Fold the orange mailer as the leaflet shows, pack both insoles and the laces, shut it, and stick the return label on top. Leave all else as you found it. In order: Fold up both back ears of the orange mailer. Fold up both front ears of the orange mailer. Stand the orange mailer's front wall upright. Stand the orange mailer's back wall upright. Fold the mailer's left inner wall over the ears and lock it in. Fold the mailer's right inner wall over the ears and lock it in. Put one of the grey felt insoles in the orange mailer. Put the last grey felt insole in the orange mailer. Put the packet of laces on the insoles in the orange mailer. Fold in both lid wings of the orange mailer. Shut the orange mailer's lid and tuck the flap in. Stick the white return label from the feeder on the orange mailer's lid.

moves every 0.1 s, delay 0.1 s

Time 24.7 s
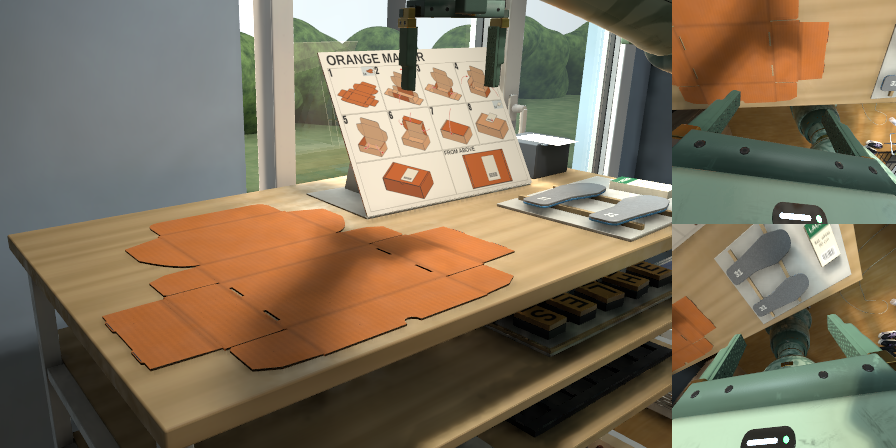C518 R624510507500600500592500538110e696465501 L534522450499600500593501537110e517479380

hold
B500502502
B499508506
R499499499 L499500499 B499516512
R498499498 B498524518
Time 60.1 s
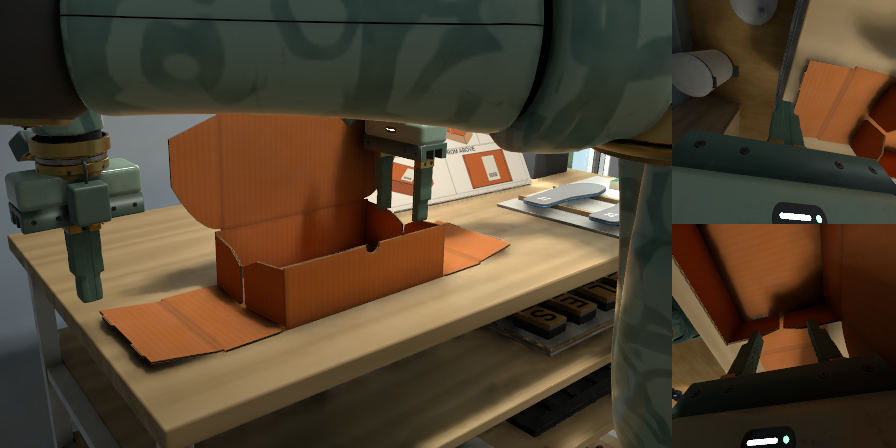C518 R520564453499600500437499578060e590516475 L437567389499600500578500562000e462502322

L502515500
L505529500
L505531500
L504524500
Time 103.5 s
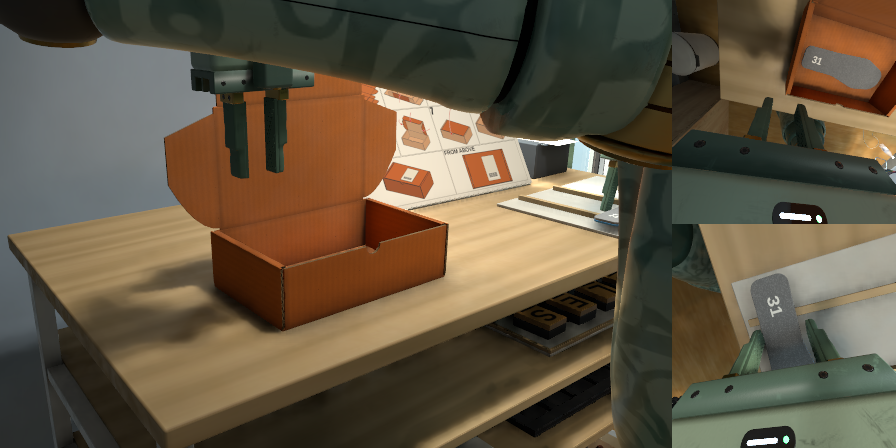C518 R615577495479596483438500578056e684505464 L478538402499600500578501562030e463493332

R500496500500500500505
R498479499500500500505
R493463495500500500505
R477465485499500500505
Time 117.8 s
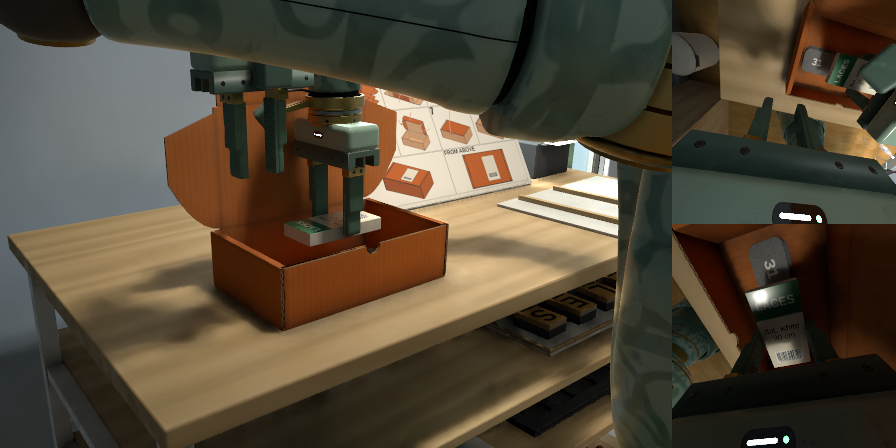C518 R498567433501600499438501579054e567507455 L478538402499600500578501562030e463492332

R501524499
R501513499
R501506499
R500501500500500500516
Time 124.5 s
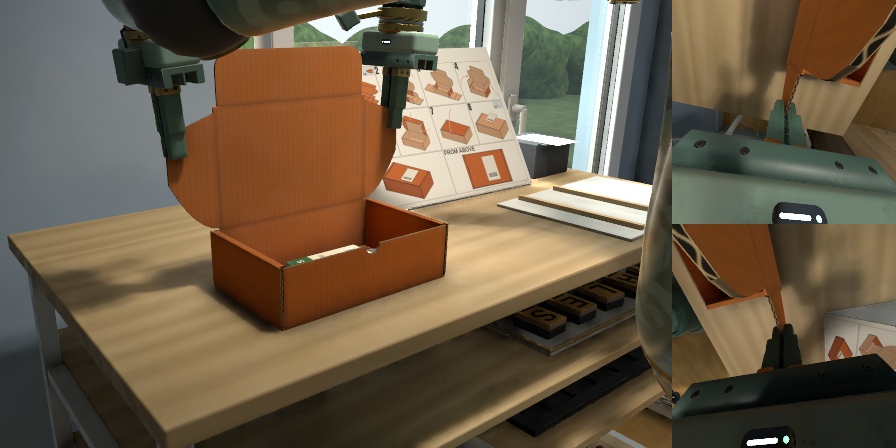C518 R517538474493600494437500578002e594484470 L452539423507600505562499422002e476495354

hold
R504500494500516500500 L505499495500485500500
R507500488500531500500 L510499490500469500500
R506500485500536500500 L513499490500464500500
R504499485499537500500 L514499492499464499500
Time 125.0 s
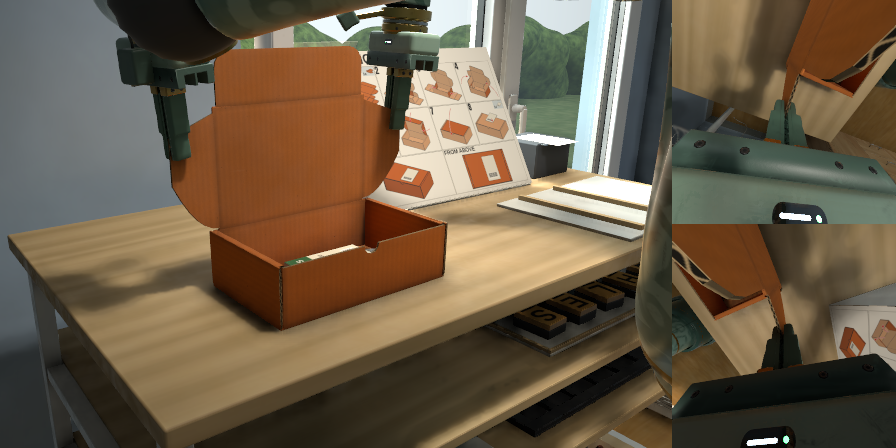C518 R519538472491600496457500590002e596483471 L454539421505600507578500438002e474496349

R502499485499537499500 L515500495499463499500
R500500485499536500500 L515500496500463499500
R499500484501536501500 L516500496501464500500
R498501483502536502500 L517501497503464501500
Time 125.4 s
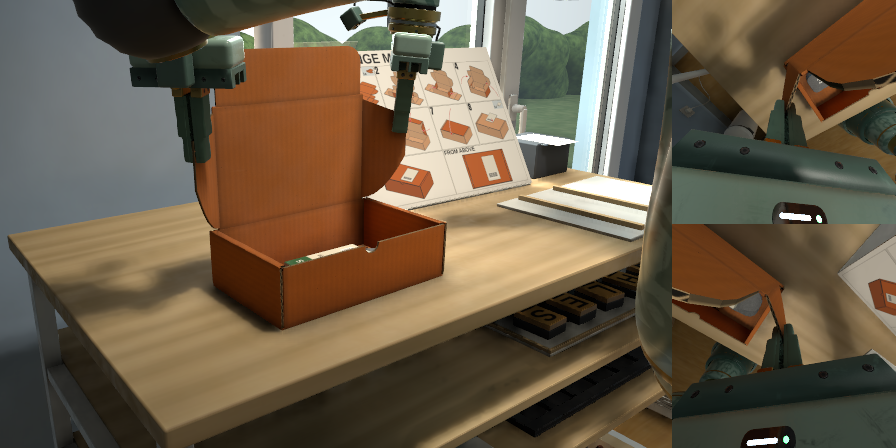C518 R520538466491600501511500599002e597479472 L460539418500600509599501489002e472495343

R498502482503537505500e494484496 L518503498505463502500
R498504482505537507500 L518504498508463502500
R497505482506537510500 L519506498511464502500
R497507483507534512500 L517507498513466503500
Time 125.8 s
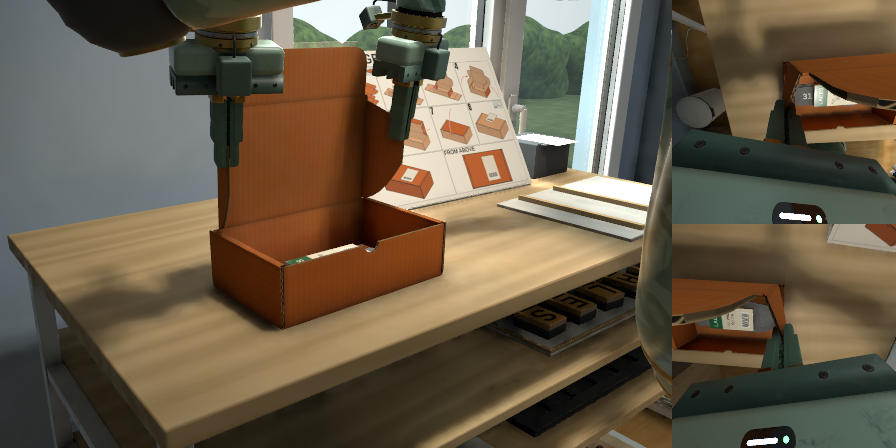C518 R519539458487598513562498578003e594472470 L468540418490598515590503543003e470494338

R502510485510522514500 L514511494516477506500
R507513487515510515500 L510514490518490510500
R510515488517504515500 L508516487518497512500
R509516490517501514500 L507517488518499513500
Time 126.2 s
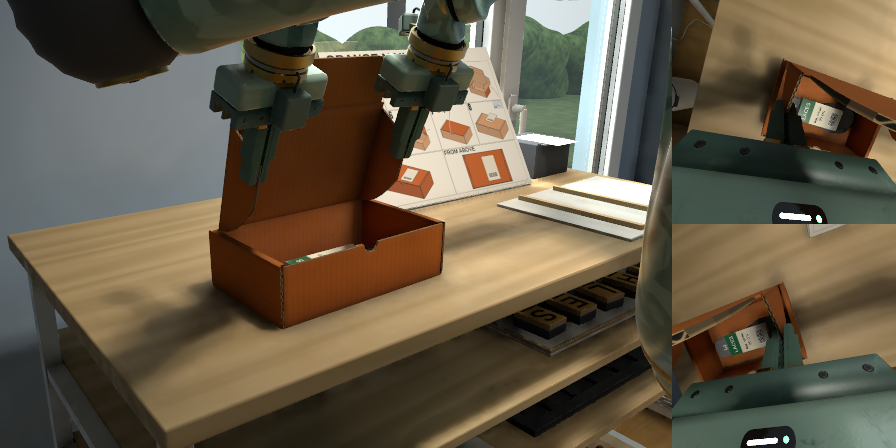C518 R519544451474590534584504554003e591469468 L475544416472590533571497570003e470499329

R508516493517499512500 L505517490516501513500
R508515496516498510500e489521494 L502516491514502512500
R507515498516497508500e493531497 L500515492512503512500
R506513498514497507500e496533498 L500514493510504512500
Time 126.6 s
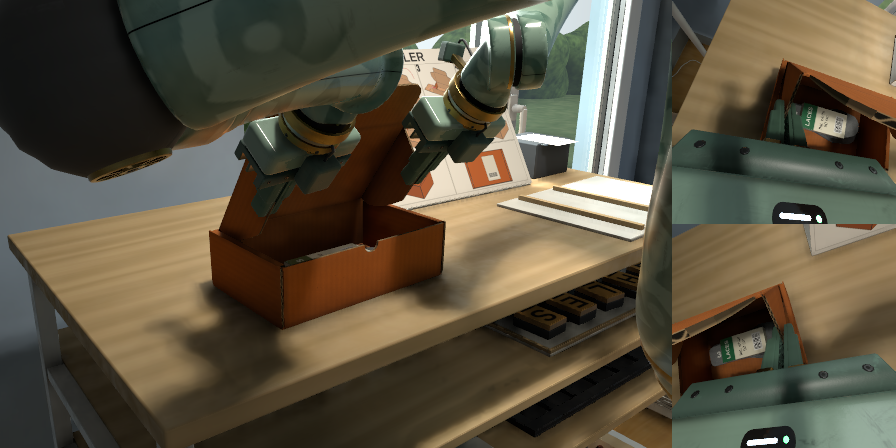C518 R522551447457572554582505558003e586474465 L478551412456572553574495567003e473508317

R504508499509498505500e499522499 L500509495506503507500
hold
hold
hold
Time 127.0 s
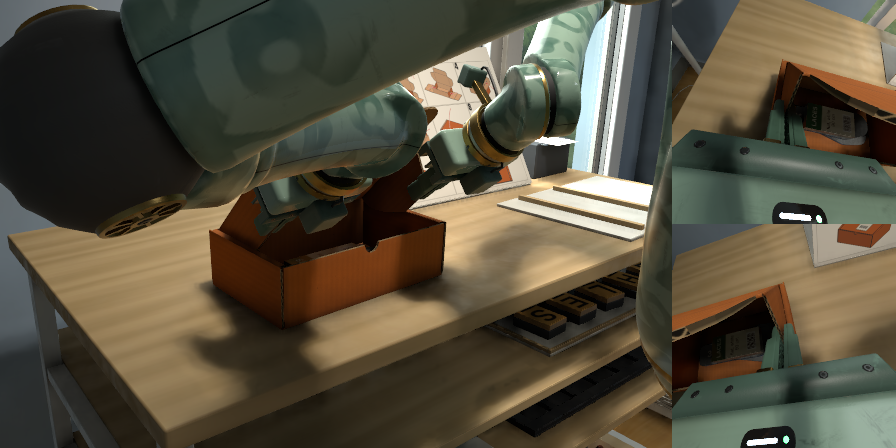C518 R524555446450561561579502562003e585483464 L478555410450561562577498564003e475511312

R501500502500501501519
hold
hold
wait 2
R500499501
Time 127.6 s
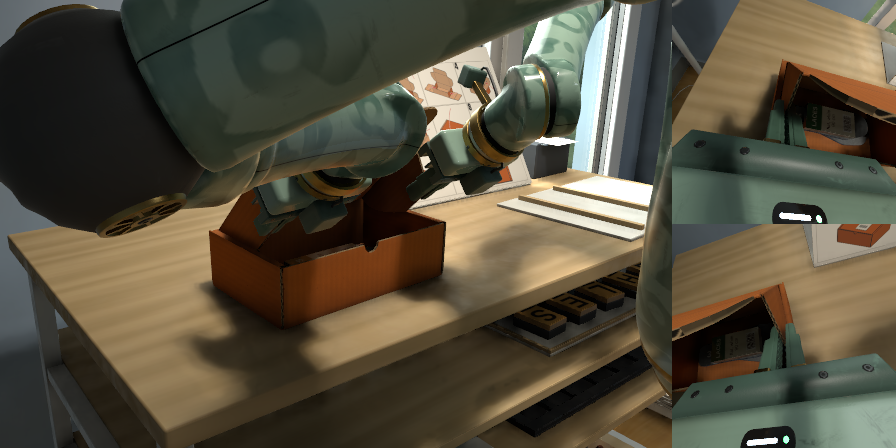C518 R524555446450561561579503561021e585483464 L478555410451562561577498564003e475511312

R502498498499500500500
R512494486496499495500e509508507
R522490475493498491500e515513511
R523489476494498493500e509509505
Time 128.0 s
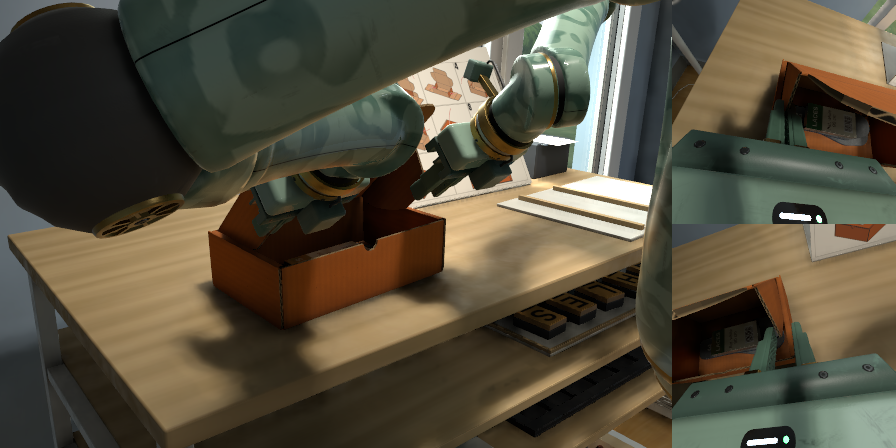C518 R529552441454568557578501562022e589486466 L478555410451562561577498564002e474511311

R521490485497499497500
R530492506494500495500
R539491524490498490500
R531485521493487484500
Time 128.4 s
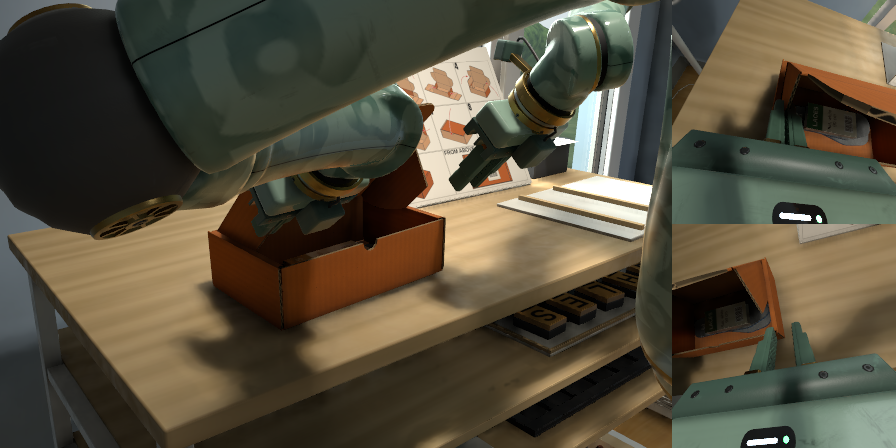C518 R540549440458576550577500563022e594484470 L478555410451562562577498564002e475511311

R516479509498475480500
R503475499500467478500
R497473494501464478500
R496473493502464478500
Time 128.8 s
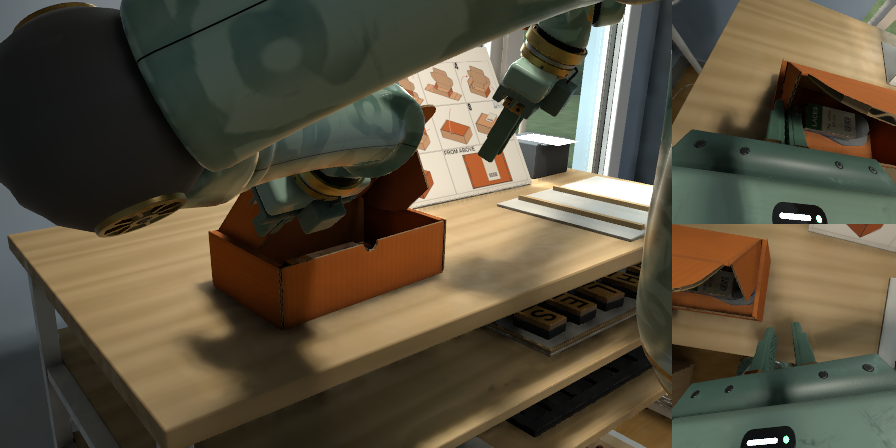C518 R546540444467588533544483588022e611474478 L478555410451562561577498564002e475511311

R494475491503465479500
R482476484509465485500
R469477475515464492500
R460479469518464497500e457491477
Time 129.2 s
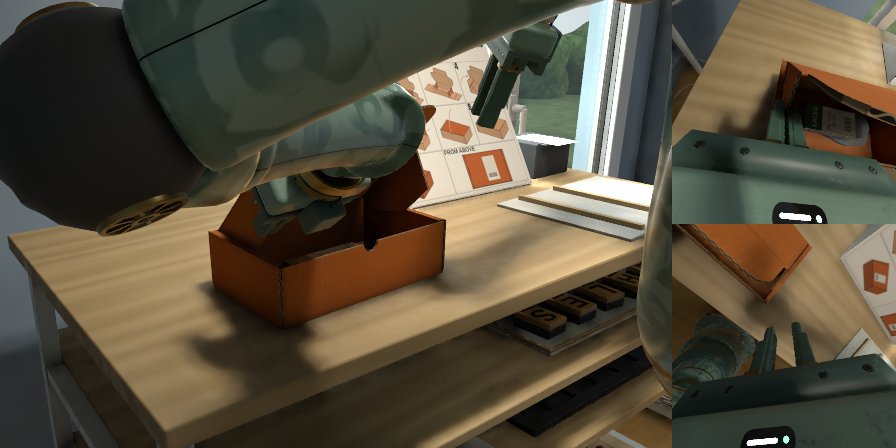C518 R540529438475593528487468594022e606464474 L478555410450562561577498564002e475511311

R455482466519466501518e456498473
R452489465520473508500e456503469
R452496465520481513500e457507467
R459501470516489515500e463508467
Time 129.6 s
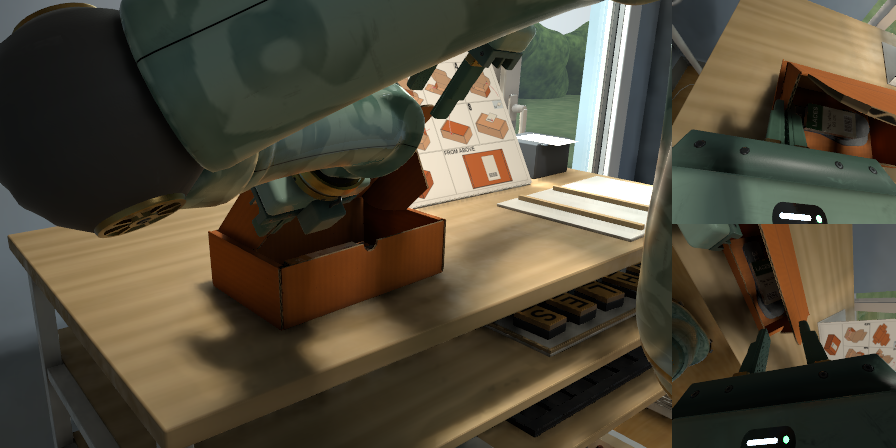C518 R518522421453578541452438562040e581463458 L478555410451562561577498564002e475511311

R468504477511494515500
R482503488506497510500
R495501496
hold
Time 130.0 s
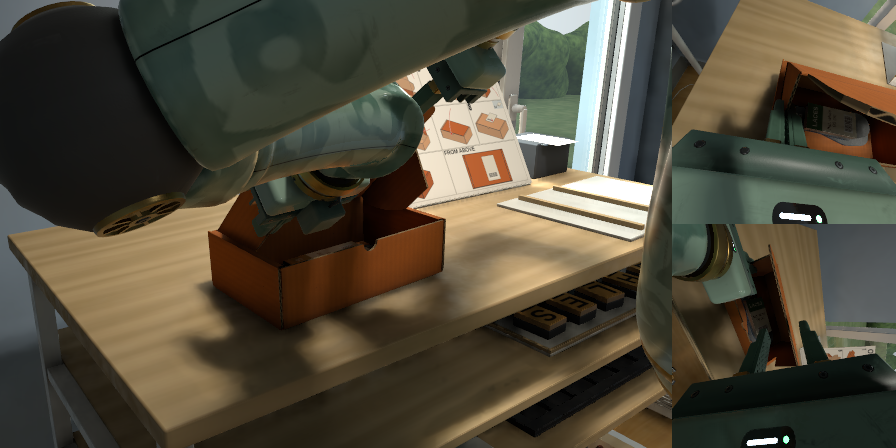C518 R509524414440566546458426552040e574465451 L478555410451561562577498564002e475511311

hold
hold
hold
R500500501
R500501501
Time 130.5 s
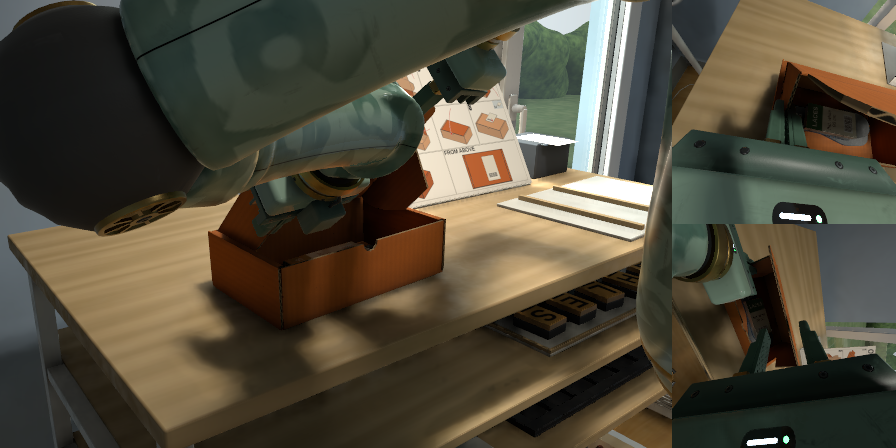C518 R509524414440566546458426552040e574465451 L478555410451562561577498564002e475511311

hold
hold
hold
R493507505
R486514510500499500500
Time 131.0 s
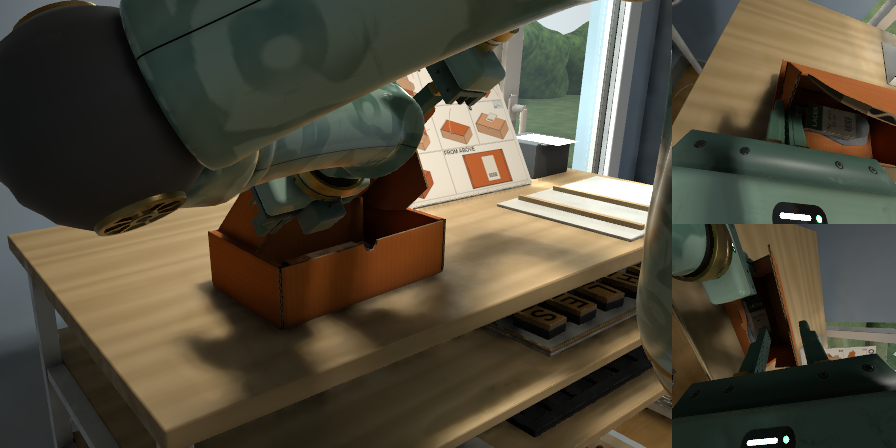C518 R509524414440566546458426552040e574466451 L478555410451562561577498564002e475511311

R485515511
R488513509
R494507505
hold
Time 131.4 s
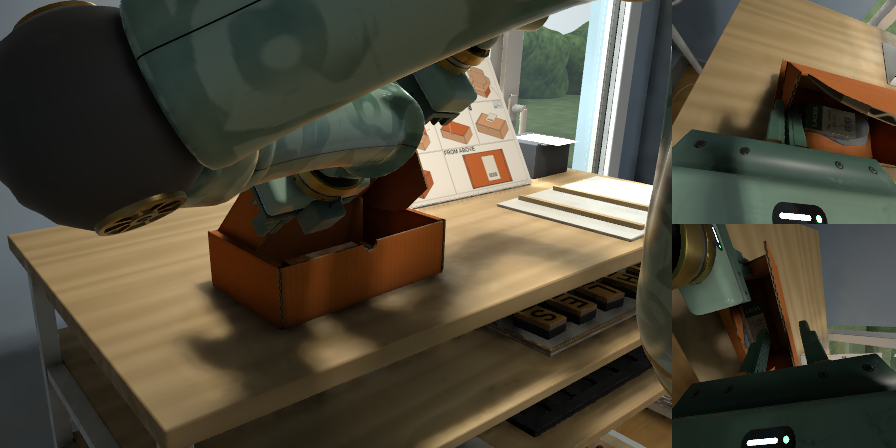C518 R503530419440566545458426552040e574472452 L478555410451562561577498564002e475511311

hold
R500500500500500500460
hold
hold
